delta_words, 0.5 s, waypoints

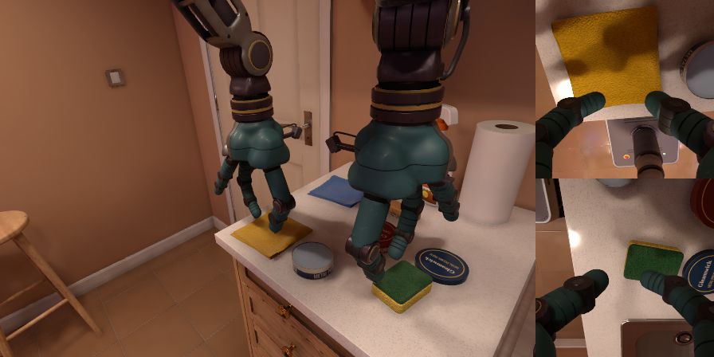R 170 339 373, 0 100 0, 75 0 66, 40, tips 0 -36 232, 37 164 206, 0 32 235, -37 164 206. L -39 371 574, 1 100 0, 58 0 -82, 50, tips 0 41 232, 37 -164 206, 0 -37 234, -37 -165 206. Camera 451, -4 43 90, 100 9 0

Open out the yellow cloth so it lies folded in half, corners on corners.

R near 1 tipaway 0 open 1t500500500i500500500m500500500r500499500 L left 5 up 16 near 61 ccw 7 tipleft 1 close 8t500496500i500499500m500504500r500501501
